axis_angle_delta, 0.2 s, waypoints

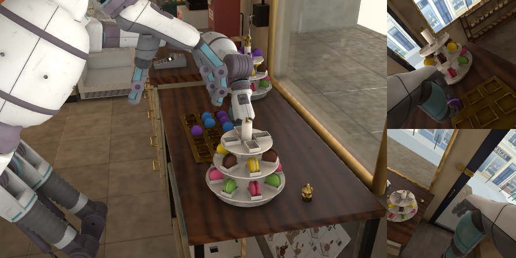R 504 -547 1302, -1 0 -100, 100 1 -1, 119, tips 21 -14 152, 30 130 154, 6 130 155. L 690 -55 915, 0 0 -100, -16 99 0, 8, tips 21 -37 154, 24 -77 155, 9 -54 86. Base. Camera 532 -1166 1563, 0 88 -47, 100 -2 -4

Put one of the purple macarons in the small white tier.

right position: 0.0 0.0 0.0; thumb: 0.0 0.0 0.0; index: 0.0 0.0 0.0; middle: 0.0 0.0 0.0
left position: 0.0 -0.3 4.4; rotation: 0.00 0.00 1.00 7.6; gripper: 0.0; thumb: 0.1 -0.7 -0.2; index: 0.1 0.6 -0.1; middle: 0.0 0.0 -0.3
base: 0.0 0.0 0.0
